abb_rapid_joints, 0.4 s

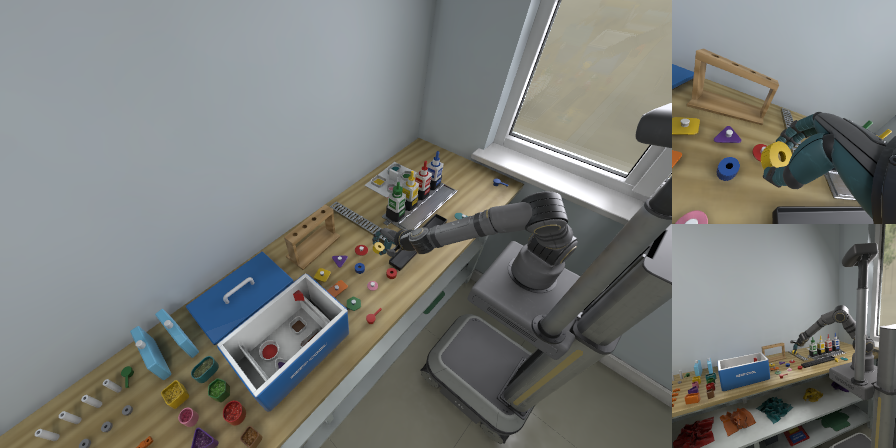R joints -81 30 -41 108 -53 25 124, 483 295 136, 29 24 -93, 89 -42 17, 31, tips 13 17 104, 20 61 105, 5 62 105. Torso joints 582. Base. Camera 30 867 1059, 52 -44 -74, -70 -71 -6
MoveAbsJ [-80.7,29.7,-40.7,107.9,-52.8,25.2,123.9], vmax, fine, tool0;
g_MoveTo 31.3;
Set_thumb [12.8,17.2,104.4];
Set_index [19.8,60.7,104.9];
Set_middle [5.5,61.5,105.1];
Set_torso [582.2];
Set_base [0.0,0.0,0.0];

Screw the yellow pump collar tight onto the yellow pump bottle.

MoveAbsJ [-48.5,26.4,-23.7,99.6,-43.3,15.5,90.2], vmax, fine, tool0;
g_MoveTo 16.2;
Set_thumb [13.7,30.4,101.5];
Set_index [19.0,54.7,103.9];
Set_middle [5.5,54.5,103.2];
Set_base [0.0,-0.1,0.0];
